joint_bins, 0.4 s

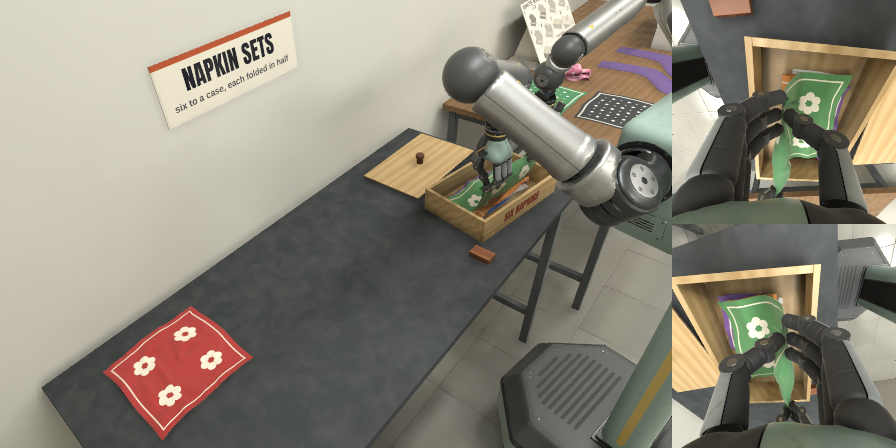R joints 130 22 -119 122 -61 25 7, 430 -88 151, 1 0 -100, -100 1 -1, 0, tips 0 -8 144, 23 7 146, 0 9 146, -23 7 146. L joints 129 25 -120 123 -61 23 4, 433 105 141, 0 -1 -100, 100 0 0, 0, tips 0 8 144, 23 -7 146, 0 -9 146, -23 -6 146. Torso joints 650. Base. Camera -193 1054 934, 63 -43 -64, -62 -78 -9

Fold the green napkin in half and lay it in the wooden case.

120 125 123 124 131 116 125 0 128 128 128 128 128 128 128 128 128 128 128 128 120 126 124 125 131 115 127 0 128 128 128 128 128 128 128 128 128 128 128 128 128 128 128 128
